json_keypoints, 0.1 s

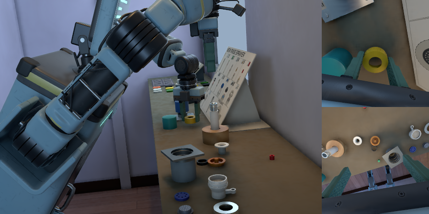R 495 -61 284, 0 0 -100, 0 -100 0, 110. L 427 342 33, -1 1 -100, 90 -44 -1, 47. Base. Camera 448 -1072 412, -9 97 -22, 99 7 -10
{"right": {"points": [494.8, -60.7, 404.3, 494.9, 4.3, 284.3, 494.9, -125.7, 284.3]}, "left": {"points": [427.4, 340.8, 153.1, 456.7, 327.1, 32.8, 396.6, 356.1, 33.4]}, "base": [0.0, 0.0, 0.000]}

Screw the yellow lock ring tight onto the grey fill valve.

{"right": {"points": [494.6, -60.5, 404.3, 494.7, 4.5, 284.3, 494.8, -125.5, 284.3]}, "left": {"points": [428.1, 341.2, 186.6, 456.3, 332.7, 66.4, 398.4, 350.8, 66.8]}}
